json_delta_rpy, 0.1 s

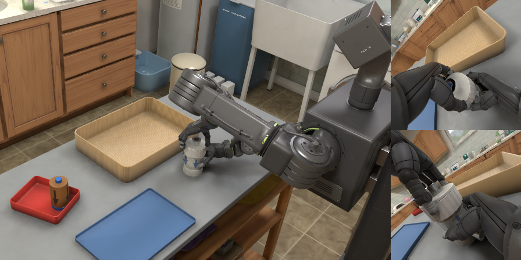R 503 25 847, 0 96 -28, 100 0 0, 57, tips 13 6 105, 18 75 105, 3 76 105, -10 77 102, -23 73 92. L 504 17 906, -12 -4 -99, -94 -33 13, 65, tips 14 -3 104, 18 -80 105, 3 -81 105, -11 -76 102, -23 -77 91. Base. Camera -211 1010 1800, 49 -67 -56, -76 -64 11

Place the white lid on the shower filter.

{"right": {"grip": 0.52}, "left": {"position": {"x": -0.1, "y": 1.2, "z": 0.0}, "rotation": {"roll": 0.0, "pitch": 0.1, "yaw": -12.5}, "grip": 0.62}}
